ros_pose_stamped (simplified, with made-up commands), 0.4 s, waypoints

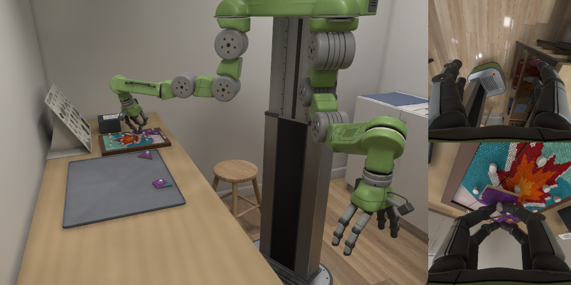R 225 -669 87, -41 -14 -90, 35 -94 -1, 8, tips 18 -12 146, 18 12 146, -18 7 144, -18 -8 144. L 336 464 97, 0 0 -100, 93 -36 0, 126, tips 18 74 147, 18 -74 147, -18 -74 147, -18 74 147. Base. Camera 1050 674 601, -66 -66 -37, -71 71 -1
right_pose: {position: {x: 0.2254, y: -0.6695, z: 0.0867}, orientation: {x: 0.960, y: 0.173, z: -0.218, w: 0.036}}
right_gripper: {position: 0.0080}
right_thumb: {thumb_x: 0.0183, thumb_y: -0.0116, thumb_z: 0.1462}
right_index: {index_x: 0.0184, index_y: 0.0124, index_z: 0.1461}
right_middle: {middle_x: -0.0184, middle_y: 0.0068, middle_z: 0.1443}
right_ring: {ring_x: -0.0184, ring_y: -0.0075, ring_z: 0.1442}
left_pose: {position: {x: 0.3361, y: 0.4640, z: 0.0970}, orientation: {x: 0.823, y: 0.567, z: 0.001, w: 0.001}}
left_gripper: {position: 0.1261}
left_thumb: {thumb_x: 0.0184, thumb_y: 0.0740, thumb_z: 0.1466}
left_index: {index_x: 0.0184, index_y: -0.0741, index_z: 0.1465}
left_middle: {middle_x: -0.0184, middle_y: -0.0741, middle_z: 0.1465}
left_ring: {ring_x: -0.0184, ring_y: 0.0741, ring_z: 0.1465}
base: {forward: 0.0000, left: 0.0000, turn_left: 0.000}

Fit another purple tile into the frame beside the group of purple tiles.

right_pose: {position: {x: 0.1599, y: -0.6727, z: 0.0814}, orientation: {x: 0.972, y: -0.084, z: -0.220, w: -0.022}}
right_gripper: {position: 0.0000}
right_thumb: {thumb_x: 0.0183, thumb_y: -0.0078, thumb_z: 0.1447}
right_index: {index_x: 0.0184, index_y: 0.0059, index_z: 0.1436}
right_middle: {middle_x: -0.0184, middle_y: 0.0059, middle_z: 0.1440}
right_ring: {ring_x: -0.0184, ring_y: -0.0069, ring_z: 0.1439}
left_pose: {position: {x: 0.3360, y: 0.4637, z: 0.0972}, orientation: {x: 0.823, y: 0.567, z: 0.000, w: 0.000}}
base: {forward: 0.0001, left: 0.0000, turn_left: 0.000}
